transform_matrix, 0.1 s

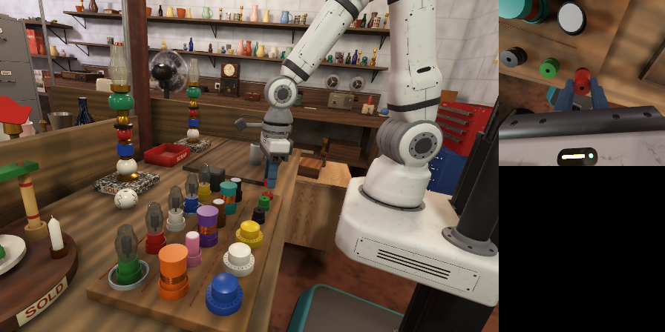R 358 156 77, 0 0 -100, 56 -83 0, 25. Camera 167 747 340, 37 -86 -35, -90 -42 9
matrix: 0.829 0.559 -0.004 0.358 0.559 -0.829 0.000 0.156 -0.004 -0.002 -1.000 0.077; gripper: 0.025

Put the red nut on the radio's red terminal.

matrix: 0.829 0.559 -0.004 0.359 0.559 -0.829 -0.001 0.155 -0.004 -0.002 -1.000 0.073; gripper: 0.000
